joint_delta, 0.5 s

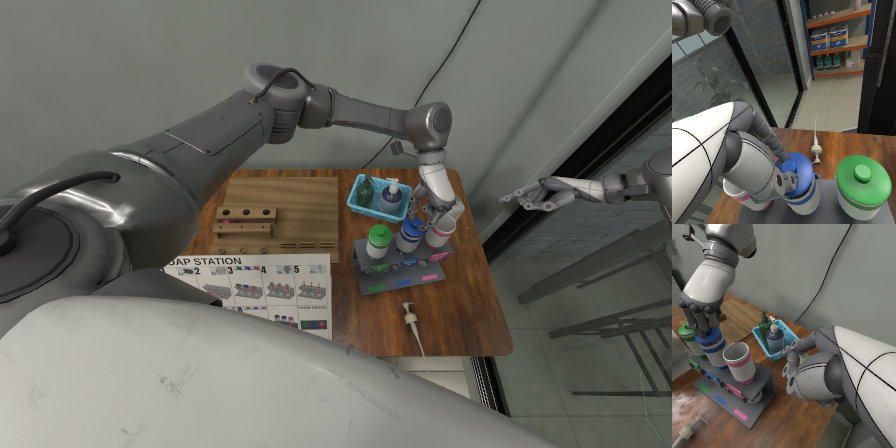R joints 35 44 -21 85 93 -84 -9, 619 -263 300, -47 33 -82, 68 73 -10, 0, tips 27 85 103, 30 114 134, 5 43 70, -11 40 63. L joints 73 24 -90 60 -50 73 99, 530 -29 274, -25 16 -96, 53 85 1, 6, tips 16 -36 134, 17 -66 136, 7 -49 67, -11 -47 59. Torso joints 912. Base. Head 22 58. Camera 121 24 846, 49 20 -85, 37 -93 0

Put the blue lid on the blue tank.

R499500500502499501502500t500500499i500504498m500500500r500500501 L499502500501499500498494t506490497i501511497m500500500r500500501 B500500500
